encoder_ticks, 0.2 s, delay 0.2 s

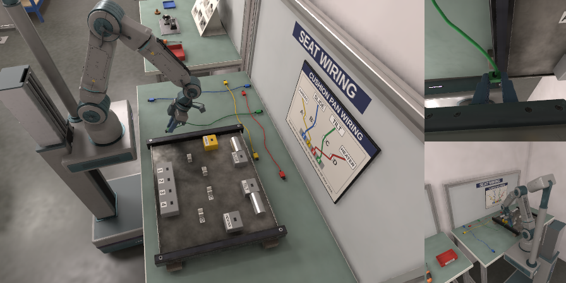R joints 9 20 -6 122 -6 67 -11, 347 -106 120, -49 0 -87, -2 -100 1, 18. Torso joints 522. Base. Camera 324 -874 918, 17 62 -77, 96 -27 0
2154,2276,1975,3437,1977,2806,1926,18,522,0,0,2048

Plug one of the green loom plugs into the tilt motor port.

2269,2230,1946,3363,2020,2665,1763,0,522,0,0,2048
